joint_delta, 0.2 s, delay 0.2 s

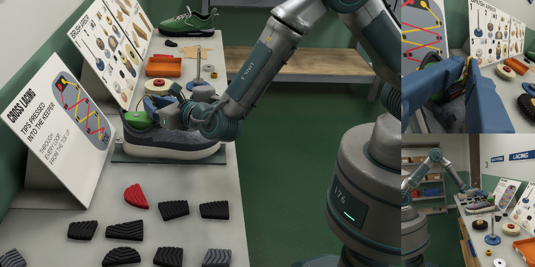R joints 5 38 111 -112 67 -30, 645 -270 999, 42 -90 -15, -90 -43 3, 8. Torso joints 118. Base. Camera 849 650 1502, -29 -79 -54, -94 34 2

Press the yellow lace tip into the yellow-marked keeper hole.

R496493505504501497501
